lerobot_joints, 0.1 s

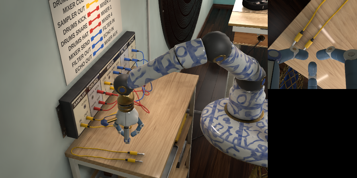R joints -67 45 -44 91 35 59 84, 465 306 90, 0 -1 -100, 31 -95 1, 19, tips 0 -17 133, 15 9 133, -15 9 133. Torso joints 582. Base. Camera 90 1079 896, 33 -76 -56, -93 -37 -5
{"j1.pos": -66.9, "j2.pos": 44.7, "j3.pos": -44.4, "j4.pos": 91.2, "j5.pos": 34.7, "j6.pos": 59.0, "j7.pos": 84.4, "grip.pos": 13, "thumb_x.pos": 0.0, "thumb_y.pos": -17.4, "thumb_z.pos": 132.8, "index_x.pos": 15.0, "index_y.pos": 8.6, "index_z.pos": 132.8, "middle_x.pos": -15.3, "middle_y.pos": 9.2, "middle_z.pos": 132.9, "t1.pos": 581.8, "forward.pos": 0.0, "left.pos": 0.0, "turn_left.pos": 0.0}

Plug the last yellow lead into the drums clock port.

{"j1.pos": -64.5, "j2.pos": 49.0, "j3.pos": -42.0, "j4.pos": 90.3, "j5.pos": 37.6, "j6.pos": 55.6, "j7.pos": 84.5, "grip.pos": 13, "thumb_x.pos": 0.0, "thumb_y.pos": -17.8, "thumb_z.pos": 132.9, "index_x.pos": 15.5, "index_y.pos": 8.6, "index_z.pos": 132.7, "middle_x.pos": -15.2, "middle_y.pos": 9.2, "middle_z.pos": 133.0, "t1.pos": 581.8, "forward.pos": 0.2, "left.pos": 0.1, "turn_left.pos": 0.0}
